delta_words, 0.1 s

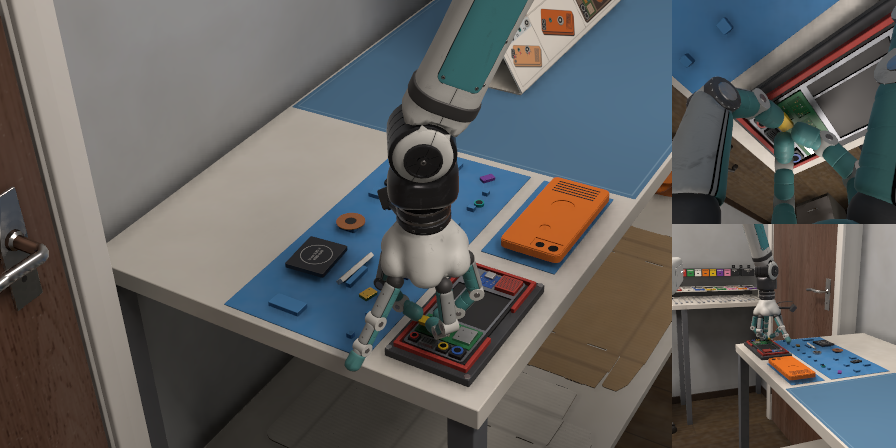R 55 844 1018, 1 100 4, 85 1 -53, 13, tips 0 -14 133, 110 -35 132, 8 12 133, -8 12 133, -108 -35 134. Base. Camera 874, -4 57 82, 100 6 0

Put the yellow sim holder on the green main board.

R down 2 tipaway 0 close 2t500501499i500500500m499499499r501499499l498500498 B500500500
